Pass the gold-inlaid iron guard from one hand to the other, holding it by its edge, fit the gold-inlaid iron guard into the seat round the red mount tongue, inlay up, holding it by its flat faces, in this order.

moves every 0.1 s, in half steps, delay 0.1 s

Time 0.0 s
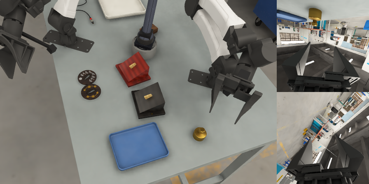C553 R424646366498530405574436479075 L578650342453531417581479446075

hold
R516502505507502505500
R540506513521506514500
R571512525533510521500
R591522537547516526500
R583538545556526526500
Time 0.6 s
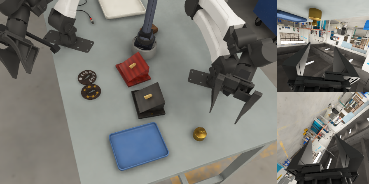C553 R429646367499533405576439478075 L578650342453531417581479446075

R560556552565536526500
R546568560569546526500
R539566568566550529500
R550550567560544535500
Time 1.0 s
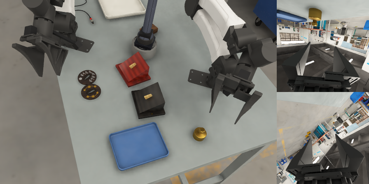C553 R449651371494554416583456465075 L578650342453531417582479446075

R565536561555534537500
R583526545548522536500
R602520524538510535500
R598526507529504530500
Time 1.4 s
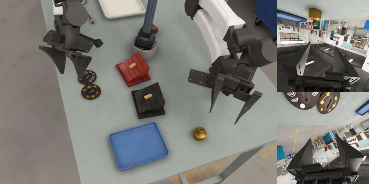C553 R465657378481573435587481454075 L578650342453531417581479446075

R578542494520504526500
R538554492515506521500
R498558496511510517500
R477544498506510512500
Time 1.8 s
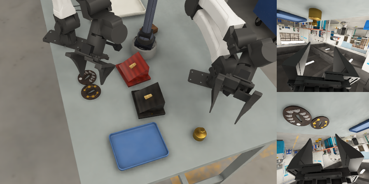C553 R477663379474578443589496455075 L578650342453531417582479446075

hold
R481516494
hold
hold
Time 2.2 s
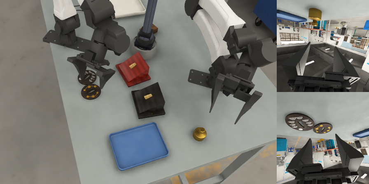C553 R475667379470579447588502453075 L578650342453531417582479446075

R496518488499506498500
R503532480500508491500
R506544477501508488500
R505552479
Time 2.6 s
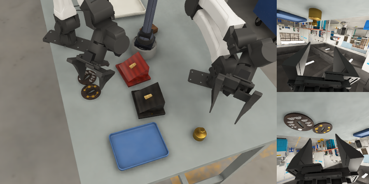C553 R475668378470579447587501451075 L578650342453531417581479446075

R499554489504504491500
R493552499507502496500
R490544503
R491534505507500501500
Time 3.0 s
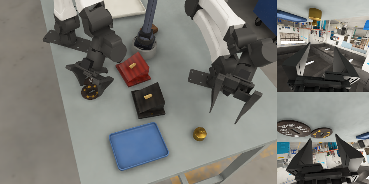C553 R475674376470580449585499448075 L578650342453531417582479446075

R496524504
hold
R496524504504500500478 L500500500500500500463
L489488496505498506500
